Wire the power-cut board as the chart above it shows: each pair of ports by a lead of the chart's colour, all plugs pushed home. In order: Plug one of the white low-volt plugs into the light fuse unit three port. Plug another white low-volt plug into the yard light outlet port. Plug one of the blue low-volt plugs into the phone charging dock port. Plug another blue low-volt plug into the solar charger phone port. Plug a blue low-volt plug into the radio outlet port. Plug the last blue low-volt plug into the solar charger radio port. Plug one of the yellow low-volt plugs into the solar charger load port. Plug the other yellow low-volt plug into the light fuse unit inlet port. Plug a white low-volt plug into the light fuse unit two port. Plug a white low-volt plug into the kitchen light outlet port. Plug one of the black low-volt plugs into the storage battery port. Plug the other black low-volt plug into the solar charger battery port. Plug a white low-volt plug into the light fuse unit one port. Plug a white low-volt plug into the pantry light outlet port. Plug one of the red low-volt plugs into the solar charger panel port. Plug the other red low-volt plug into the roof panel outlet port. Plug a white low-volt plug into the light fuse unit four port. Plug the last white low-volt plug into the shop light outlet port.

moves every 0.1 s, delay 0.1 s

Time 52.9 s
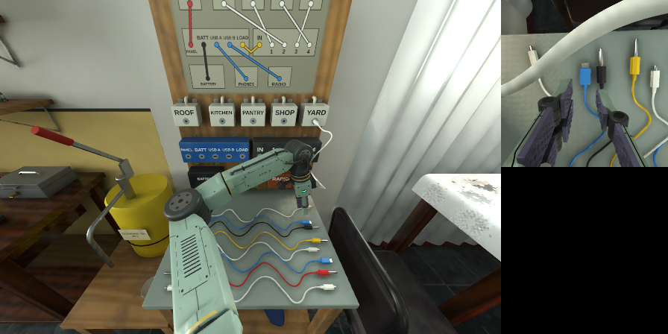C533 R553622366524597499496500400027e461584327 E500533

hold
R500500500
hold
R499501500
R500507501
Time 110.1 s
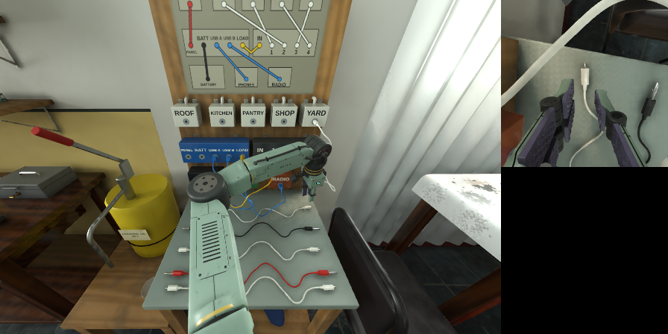C533 R562622383514598517518514403024e474575331 E500533

hold
hold
hold
hold
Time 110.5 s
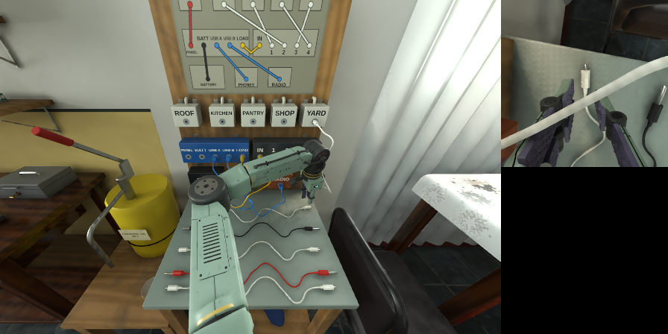C533 R562625384514597517518515403024e474577332 E500533

hold
hold
hold
R500507500
R500515501
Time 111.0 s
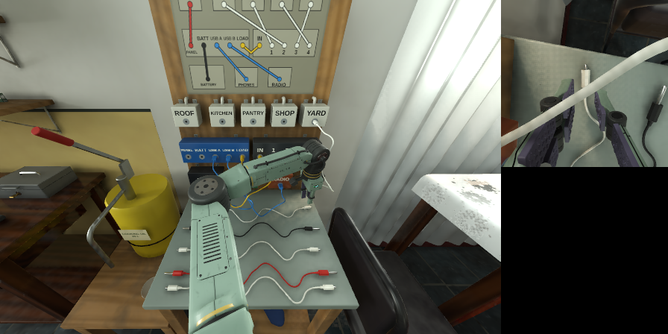C533 R562625384514597517519515403024e474577332 E500533

R500522502500501500500
R499524503e497511501
R499522503e498509501
R499518503e499507500
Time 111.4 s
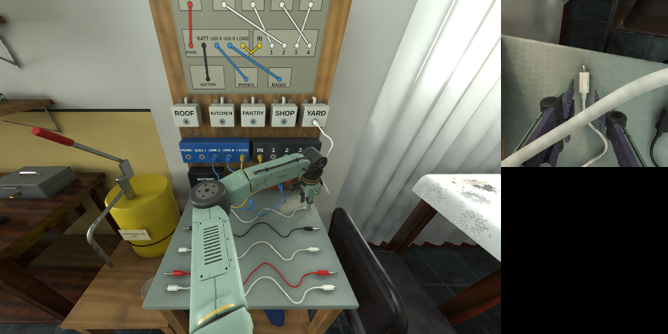C533 R562634384514597517518515403024e474582332 E500533

R500513502
R500509501
hold
R500502500501500500476
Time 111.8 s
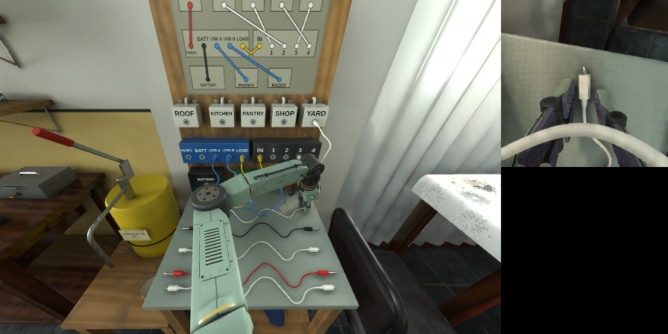C533 R562640385514597517518515403024e474585332 E500533

hold
hold
hold
hold
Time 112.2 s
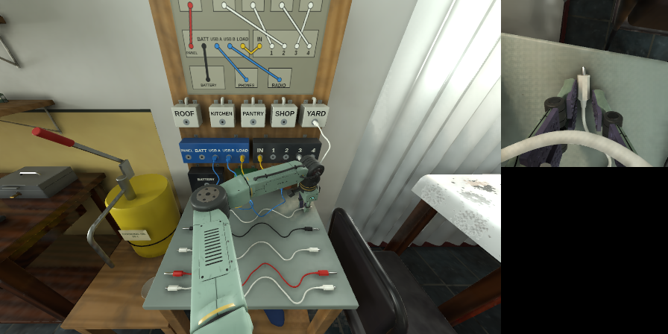C533 R562640385514597518518516403014e474585332 E500533

hold
hold
hold
R500498500
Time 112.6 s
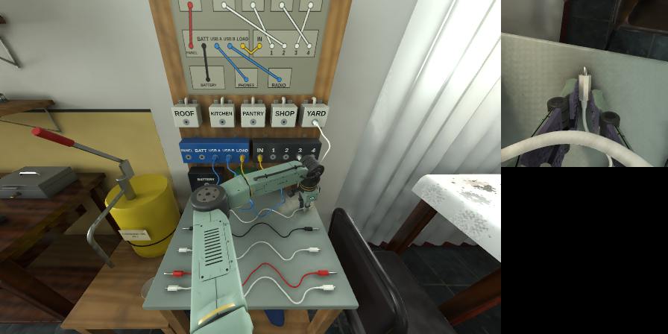C533 R562640385514597518518516403013e474585332 E500533

R499492497
R498485491499499500500
R495478479499495500500
R491475469499490499500e484484494
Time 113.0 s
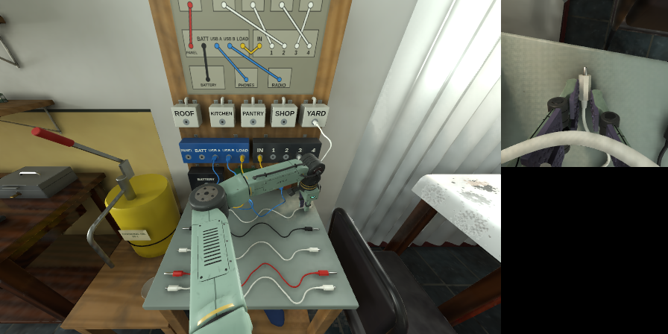C533 R562637384514597518518515403013e473583331 E500533

R485472462498482499500
R480470460496475499500
R476466463496472499500
R474463471496471499500e481477488
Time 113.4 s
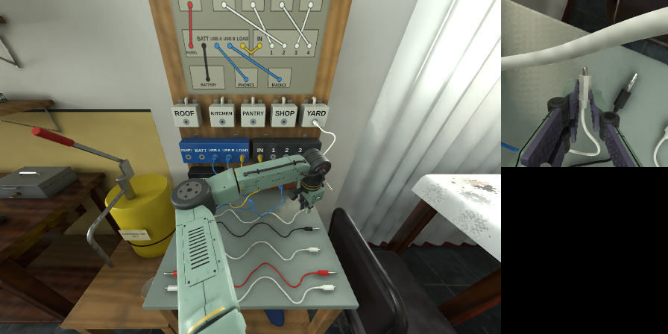C533 R556625368511597519543513410013e464576328 E500533

R473458483496471499500e485473488
R472454494496470498500e488473488
R476453509497470498500e495474491
R480454522498470498500e503473494
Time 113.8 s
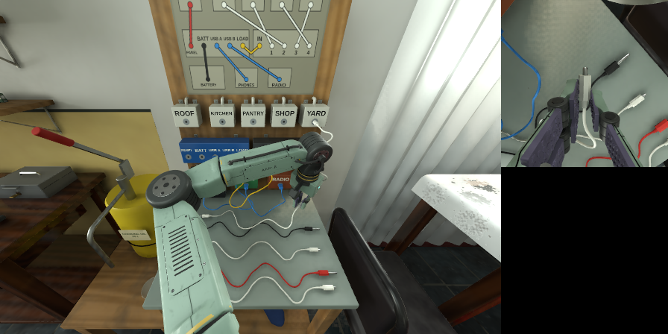C533 R544607360506598519576508436013e456566322 E500533

R486459533498470497500e512475499
R491463540499470497500e519478503
R496471543500473497500e524482506
R499479542501477498500e526487507
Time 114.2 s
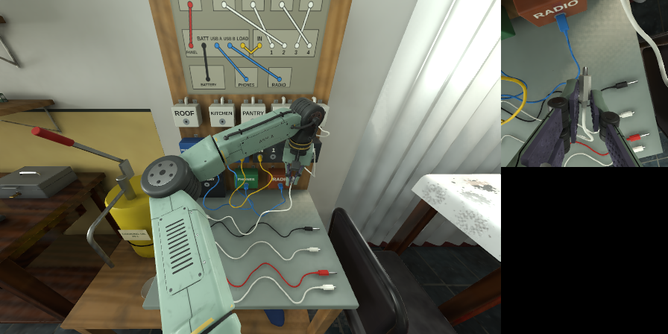C533 R538589373502599517597502475013e461556322 E500533

R501488536501485499500e524491507
R502494530501492499500
R501499523501496500500
R500502517
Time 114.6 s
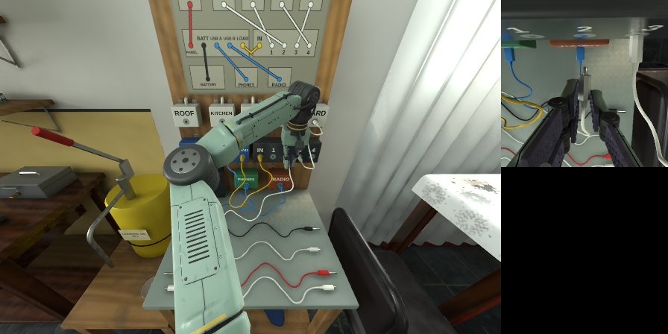C533 R538582388500599517600500499013e471552325 E500533

R501502509
R500501503
hold
hold
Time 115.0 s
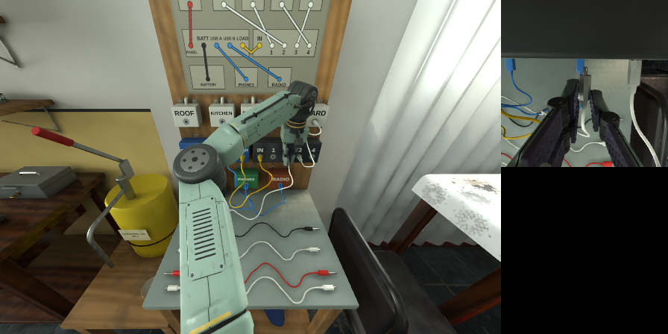C533 R538583393500598517600500501013e474552326 E500533

hold
hold
R501500502499499500500
R501501504498498500500
R501501505
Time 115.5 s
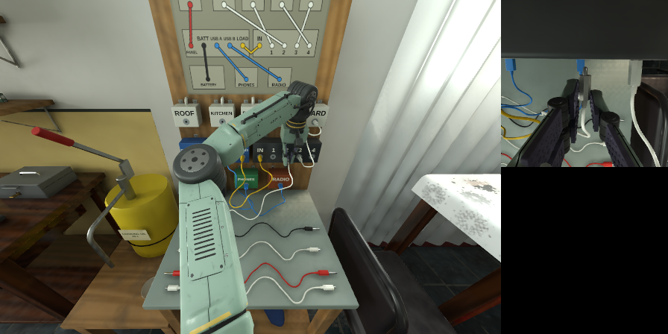C533 R538583393499599517600500501013e474552326 E500533

R500500506
R500500506
R501500505
R501501506
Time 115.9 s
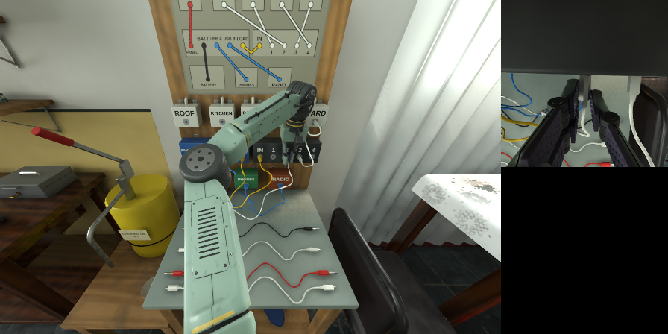C533 R538583396499599515600500503013e477553327 E500533

R501502507502500499500
R501502507
R501502508503500500500
R501502510
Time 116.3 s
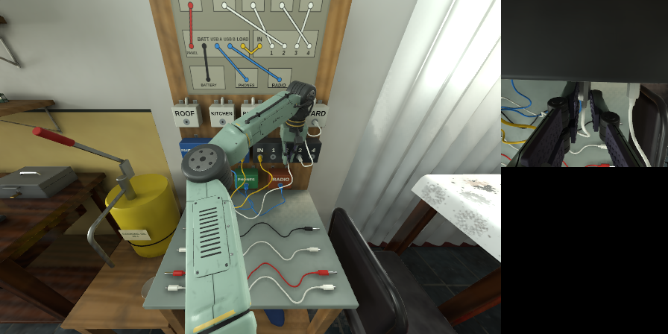C533 R538583397499599516600500503013e478553328 E500533

R500502509
R500502509
hold
hold
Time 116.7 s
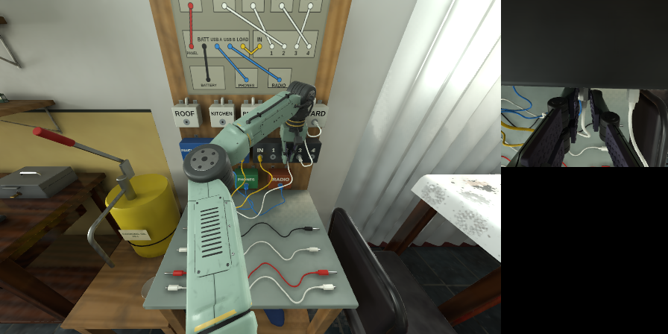C533 R538583398499599517600501503013e478553328 E500533

R500502502500500500500
hold
hold
hold
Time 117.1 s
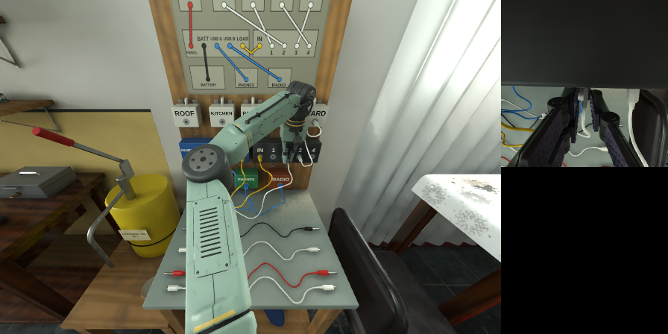C533 R538583398499599517600500502013e478553327 E500533

hold
hold
R501502501502500499500
R501502500502500499510
hold
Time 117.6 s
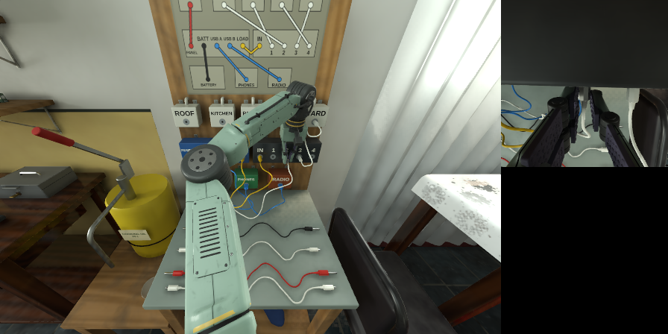C533 R538583398500598518600500503013e477553327 E500533

hold
hold
R500499499
R500493496
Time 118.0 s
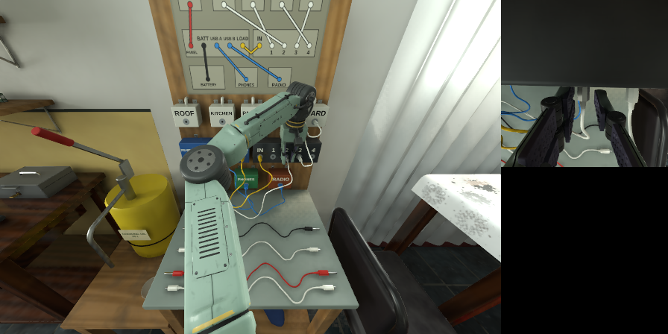C533 R538584397500598519600500502023e477553327 E500533

R499487491
R499485484
R499489479499500501500
R499494473497500500500
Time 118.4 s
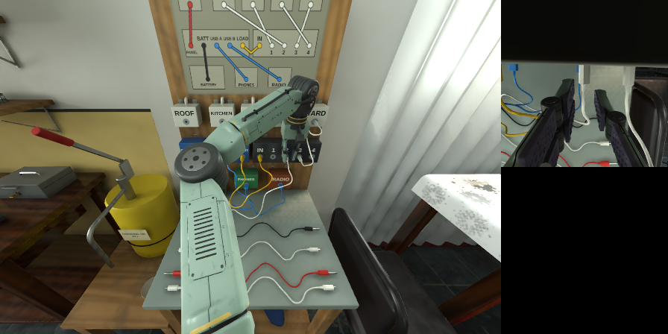C533 R538579392500598519600500502023e475551326 E500533

R500499467496500500500e485497493
R499501464495500500500e485497493
R499502464493500500500e487500495
R498507466492501500500e488504497
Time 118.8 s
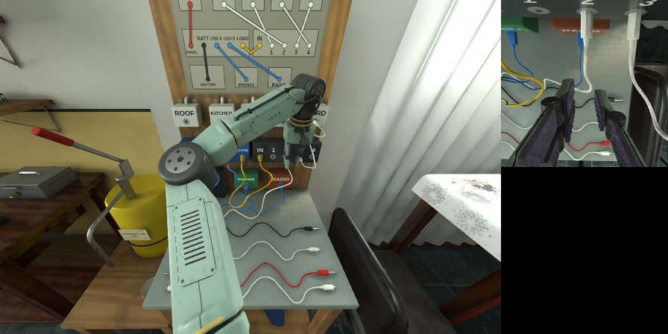C533 R538578378500599513600500502023e469550323 E500533

R497513469491501500500e488508498
R497520472491500500500e490512500
R498525474491500500500e488507497
R498528475491501500500e487502494
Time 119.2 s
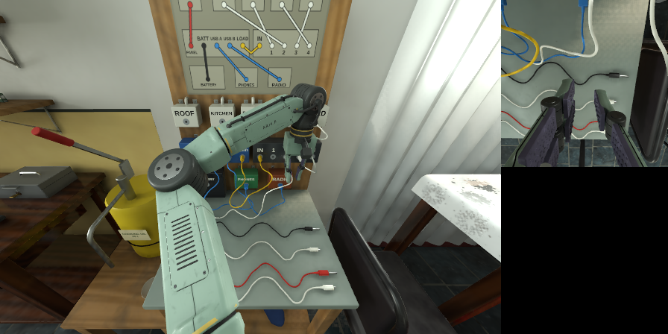C533 R537585365500600502600500502023e463553322 E500533

R497528477492501500500e487505495
R496528476493501500500
R496527476493500499500
R495526476495500499500
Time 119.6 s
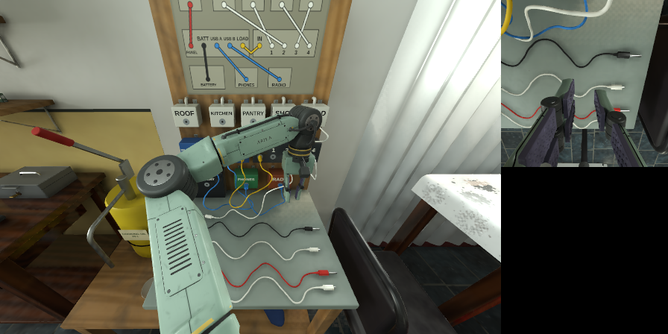C533 R535597354500600491600500500023e458556320 E500533

R495526477496500500500
R496522480
R497516486e492505496
R498509493499500500500
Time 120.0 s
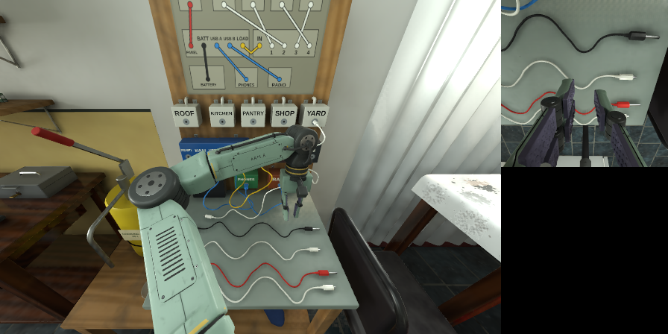C533 R534607345500599487600500500023e452562319 E500533

hold
R500500500
hold
hold
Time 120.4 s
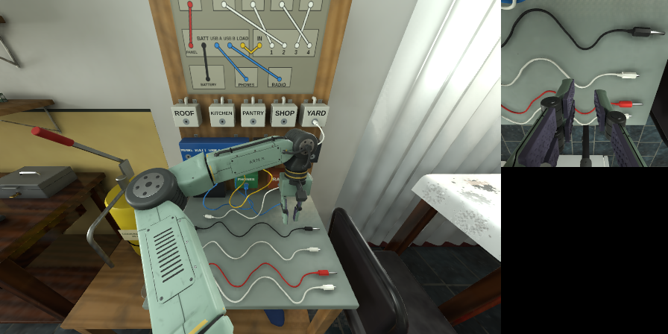C533 R533608344500599486600500500023e451563318 E500533

hold
hold
hold
hold
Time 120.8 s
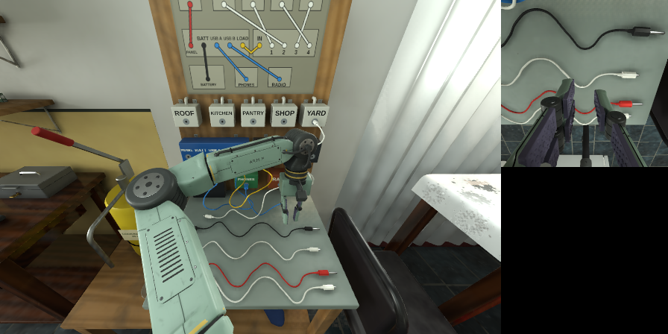C533 R533608344500599486600500500023e451563318 E500533

hold
R492498501
R483496501
R471492501501497500500e478489480
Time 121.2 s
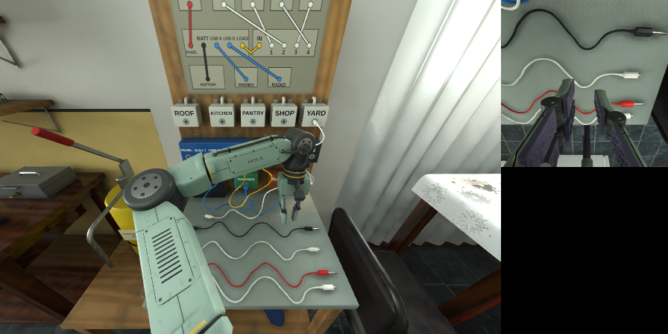C533 R531608344500599486600500500023e450563318 E500533

R461489501502493500500e471479469
R452486499503485500500e466481461
R447484498504478501500e464487456
R443484499505474502500e466489453
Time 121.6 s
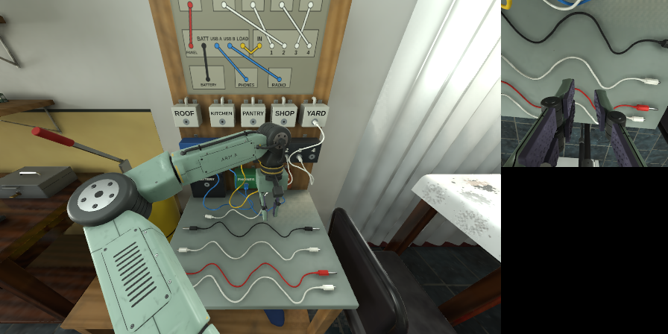C533 R513603344502599490599500516023e439557305 E500533

R441486502506472502500e471491453
R442490507506471503500e477493458
R444493512505472504500e485492466
R444496517504472504500e489497475
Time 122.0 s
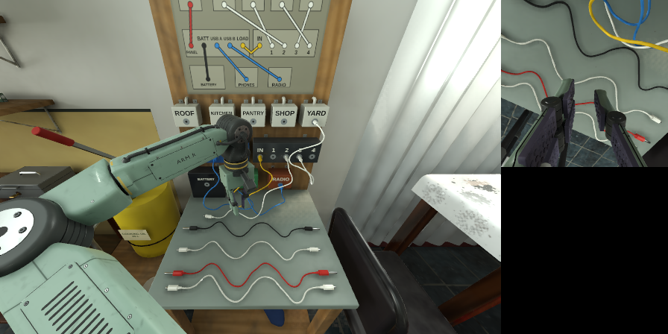C533 R489597346501600499584499555023e426553286 E500533

R444499521504472505500e492502484
R446502524504472506500e496500490
R449506526504473506500e499497495
R458512527503475506500e502498504
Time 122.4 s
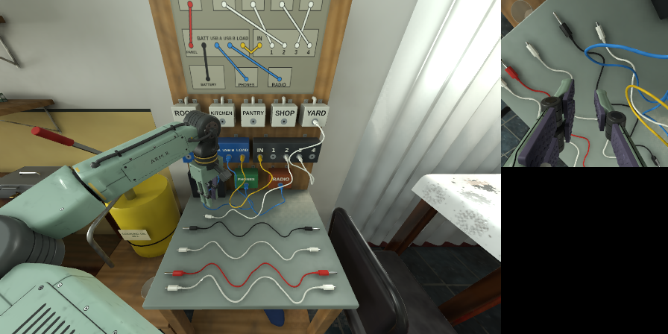C533 R465597355494600504554500584023e422553277 E500533

R465518529502476506500e505501513
R482527528502480505500e507505519
R498535526502483504500e508509524
R512542522501489503500e508514526
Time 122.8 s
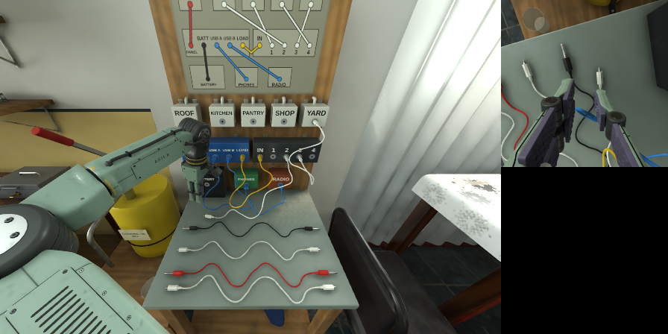C533 R452606367485599503523501597023e424553282 E500533

R520545517501495502500e507518524
R517537510e504516516
R510524505
R504511501
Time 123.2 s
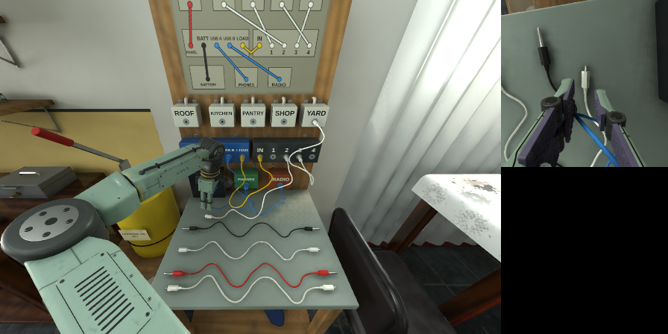C533 R458623373483598502515501599023e426560291 E500533

R502504500
R501501500
hold
R500501500
R500507500
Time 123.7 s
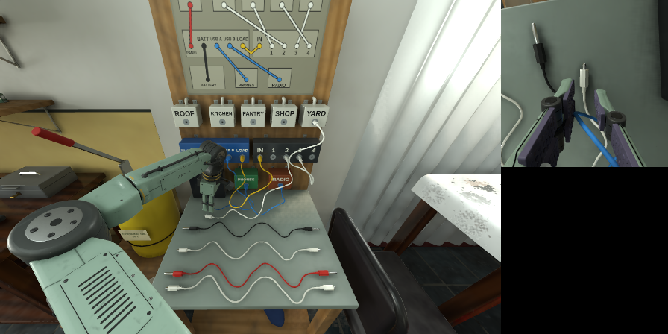C533 R459625373483598503516500599023e426562292 E500533

R500514500
R500521500500501500500
R500525500
R500523499e499508501
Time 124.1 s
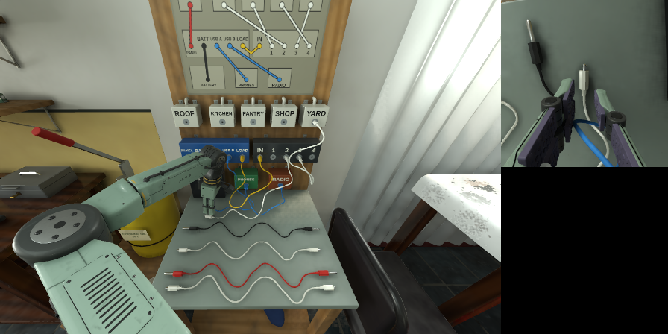C533 R459631373483598503516500599023e426565292 E500533

R500518500
R500513500
R500509500
R500505500
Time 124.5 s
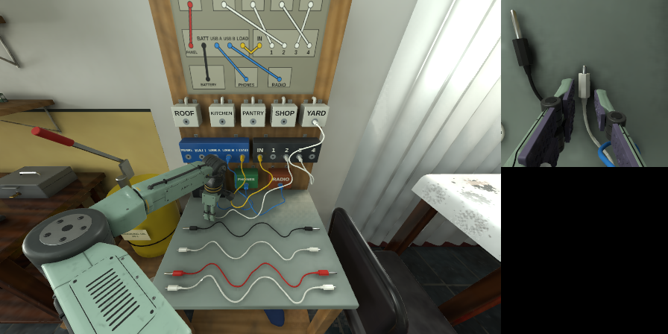C533 R459639373483598503517500599023e425568293 E500533

R500502500500500500477
hold
hold
hold
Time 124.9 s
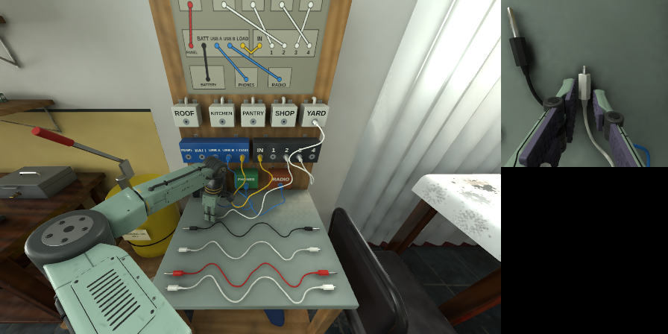C533 R459640373483599503517500599016e425569293 E500533

hold
hold
hold
hold
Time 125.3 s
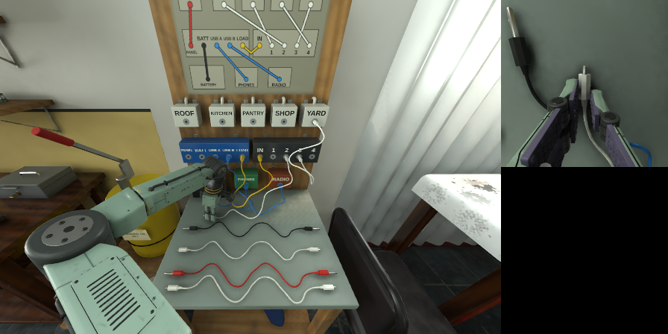C533 R459640373483599503517500599013e425569293 E500533

R500499499
R499494495
R499488489
R501482476
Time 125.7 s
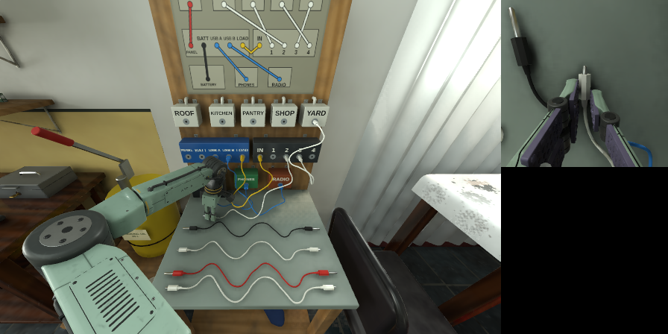C533 R459639372483598503517500599013e425568292 E500533

R503478465500501500500e489484473
R506471459500503500500e490479469
R511463460499506500500e493477470
R514455466499513500500e496477473
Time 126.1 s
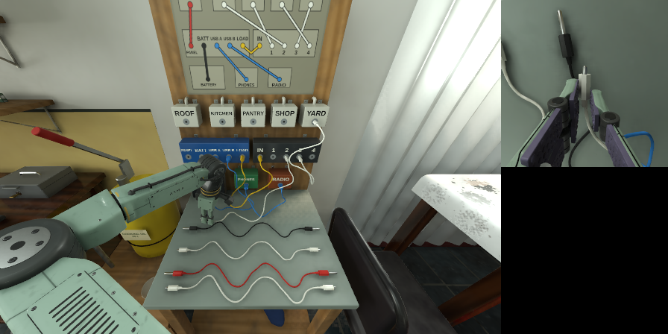C533 R460630359483598504519499598013e421562281 E500533

R515451475498519500500e499480480
R516448484498522500500e502481488
R516444492499524500500e505482494
R515443500499524500500e507483500
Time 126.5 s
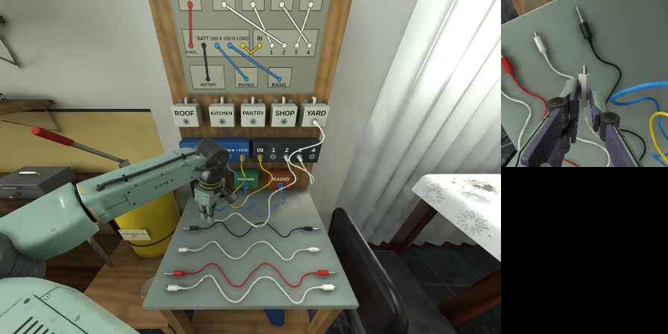C533 R467609347484598508542500591013e420553272 E500533

R513442505499524500500e509485507
R511444511499524500500e511485512
R510443517500524500500e513486517
R509446522500524500500e516486521
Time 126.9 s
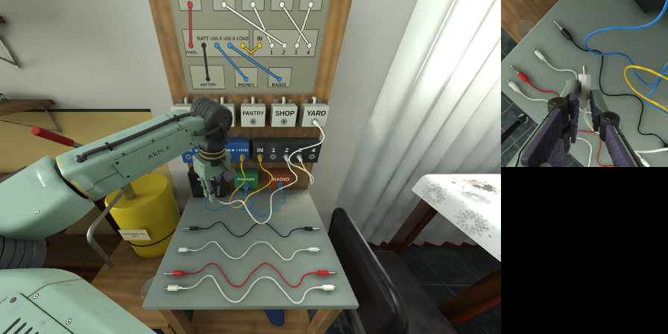C533 R472584349488598512572500570013e424546274 E500533

R508448526500524500500e519486524
R505449531500524500500e523486528
R503453536501524500500e525488530
R502458542501524500500e530488533
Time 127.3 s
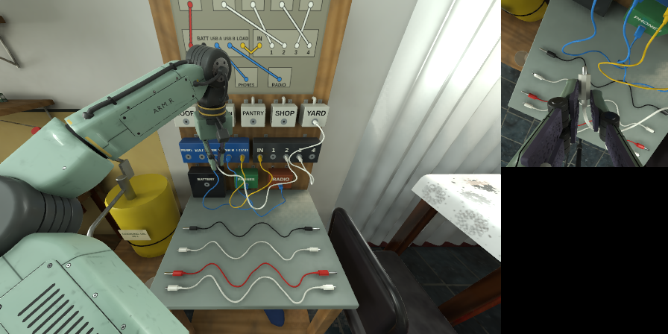C533 R475561360493599515591500541013e432540284 E500533

R500464546501523501500e535489535
R499475546501519501500e535492534
R498485544501515501500e534495530
R498494538501510501500
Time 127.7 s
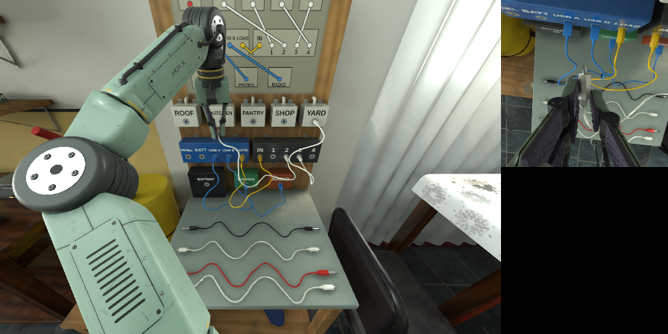C533 R475546378499599516600500510013e446536299 E500533

R498500530
R498503521502501500500
R499504515
hold
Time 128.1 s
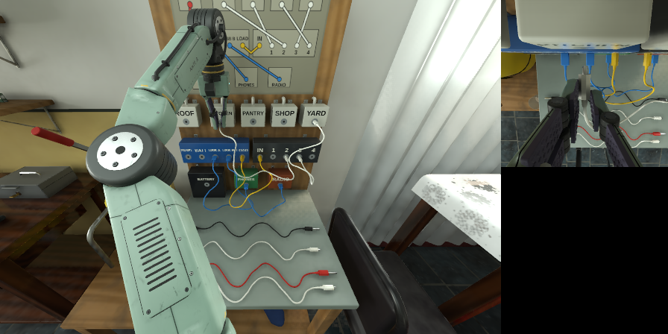C533 R474545391500599517600500501013e456535308 E500533

R500501503
hold
hold
hold
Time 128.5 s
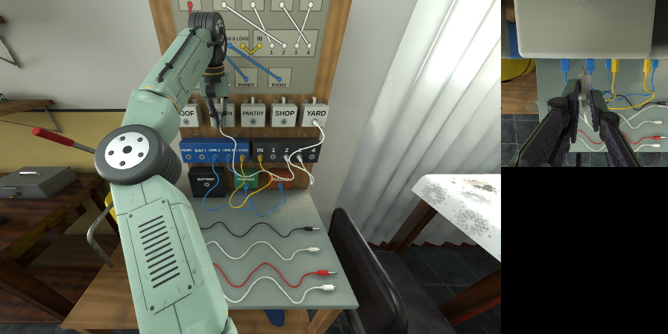C533 R474546393500598518600500501013e457536309 E500533

hold
R500500502499501500500
R500500504
R500500505
R499500505500500501500
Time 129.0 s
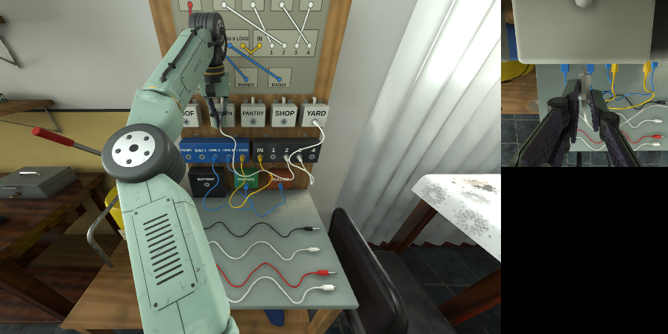C533 R474546394500599517600500500013e459536310 E500533

R500500505
R501501505
R500501506501500500500
R500502507502500500500
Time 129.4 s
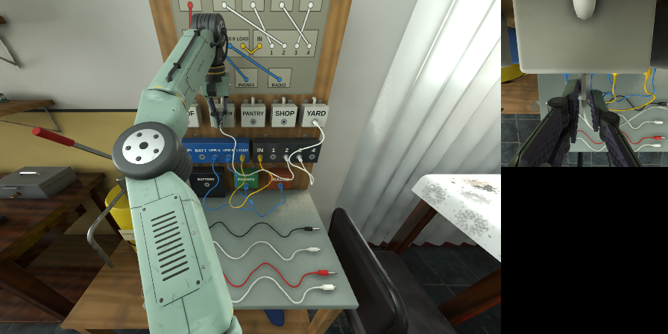C533 R474546395500599516600500500013e462536312 E500533

R500502508503500500500
R500502509
R500502510
R500502509502500500500
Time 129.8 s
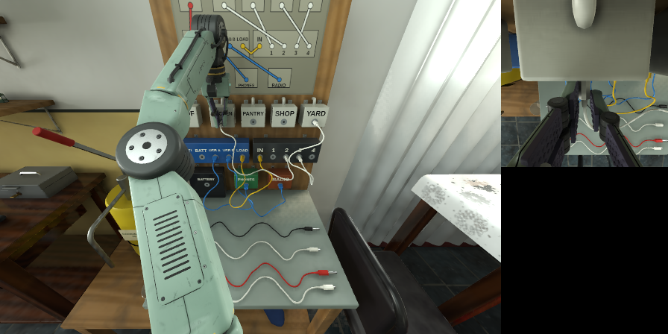C533 R474546397500598518600500500013e462536312 E500533

hold
hold
R500502504
R500502501503500500512
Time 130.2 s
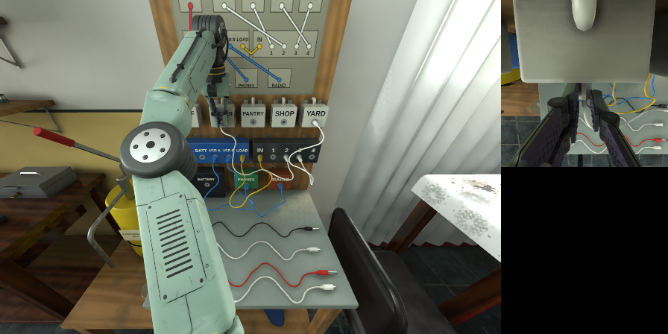C533 R474546397500598517600500500013e463536313 E500533

R500502500
R500502500
hold
hold
